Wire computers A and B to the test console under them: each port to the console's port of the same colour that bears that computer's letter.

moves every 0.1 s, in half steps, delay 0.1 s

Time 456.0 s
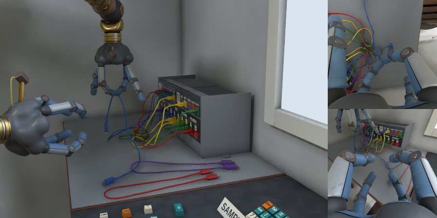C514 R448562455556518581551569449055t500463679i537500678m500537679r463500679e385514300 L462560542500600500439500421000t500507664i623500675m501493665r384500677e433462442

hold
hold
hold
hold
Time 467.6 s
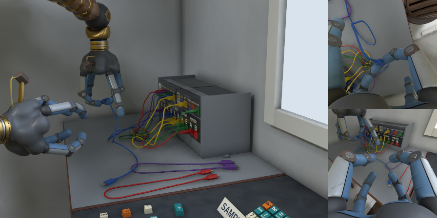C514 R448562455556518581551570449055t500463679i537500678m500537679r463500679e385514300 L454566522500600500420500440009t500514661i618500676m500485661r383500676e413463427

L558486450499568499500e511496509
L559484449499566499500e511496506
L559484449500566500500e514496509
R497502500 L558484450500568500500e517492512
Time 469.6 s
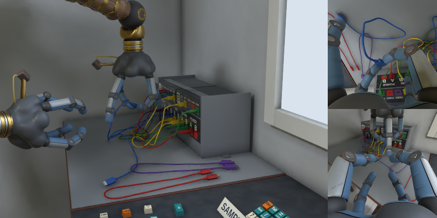C514 R446561465561516578549569447055t500463679i537500678m500537679r463500679e397521308 L482566506500600500418500557009t500514661i616500676m500485661r384500677e415465428

R561496414504540496500 L460536475
R569496404503544494500e460534502 L450546468e486516488
R573498400503546494500 L444552468e479520487
R572496398503544494500 L441552465e475522485
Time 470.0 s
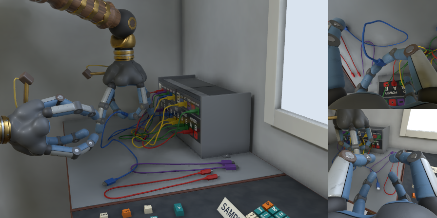C514 R460560446580513558534570437055t500463679i537500678m500537679r463500679e385524304 L474573501500600500418500557009t500514661i616500676m500485661r384500677e409469424

R567496397503540494500 L441554465e473524484
R563492390502534496500 L443552463
R556492385503528497500 L441554465
R552490384503520497500e472476482 L447552468
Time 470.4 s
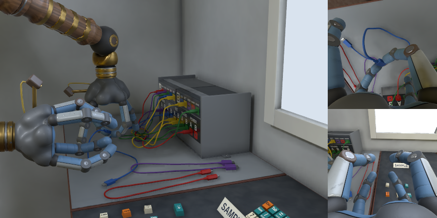C514 R475559423594510533518570431055t500463679i537500678m500537679r463500679e375526303 L462585494500600500418500557009t500514661i616500676m500485661r384500677e398473418

R545488382501512499500e467458477 L464546479
R539488382499508499500 L479542495
R532488392 L497538508
R526490409 L510534519
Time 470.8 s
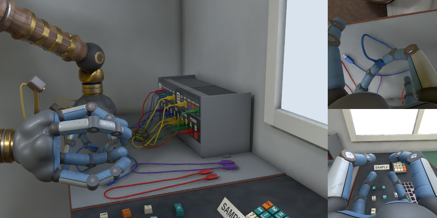C514 R486556397597509523511570430055t500463679i537500678m500537679r463500679e364515297 L454595490500600501418500557009t500514661i616500676m500485661r384500677e392479416

R518494432 L515532522e552532522
R511496456 L514528520e549528522
R503498477 L510522516e542524521
L508518511
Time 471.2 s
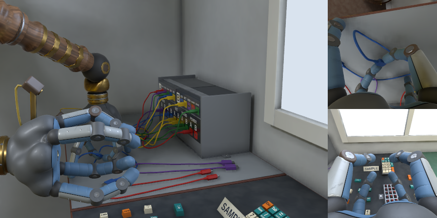C514 R491554383597509523511570430055t500463679i537500678m500537679r463500679e357508294 L456602495500600500418500557009t500514661i616500676m500485661r384500677e398485419

L507516510
L505516509t500487489m500521483r499500500
L504516507t500493494i503500499m500514490r494500497
L501516504t500502499i512500493m500501498r480500488
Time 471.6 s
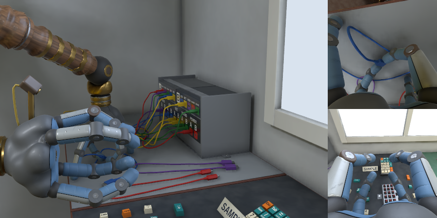C514 R490554381597508523511570430055t500463679i537500678m500537679r463500679e357508293 L458604497501600501418500557009t500514661i622500674m500485661r384500677e401488420

L500516500t500507502i521500486m501494502r483500490
L497510497t500507502i519500486m501492502r477500484
L497488497t500506501i512500491m500493502
L497468497t500502500i506500495m500497501r488500490
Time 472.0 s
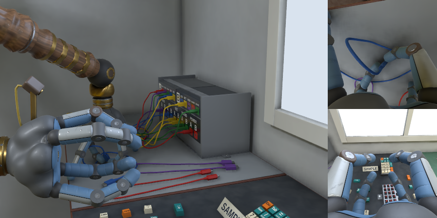C514 R491554382597509523510570429055t500463679i537500678m500537679r463500679e357508294 L459606498500600500418500557020t500520663i641500662m500481662r363500665e402489420

L500456497i502500498r497500497
L503448497i499500500m500501500e518466507
Re523496500 L507436496i501500499r501500501e521454508
L509432497i505500496
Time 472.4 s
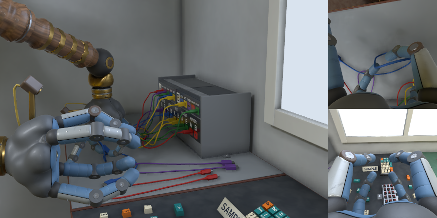C514 R490554382597508523511570430055t500463679i537500678m500537679r463500679e357508294 L459597498500600500418500557025t500522663i643500660m500478663r353500657e401483420

L506446497i505500496r501500501
L504464496i502500498
L501484499
Li501500499
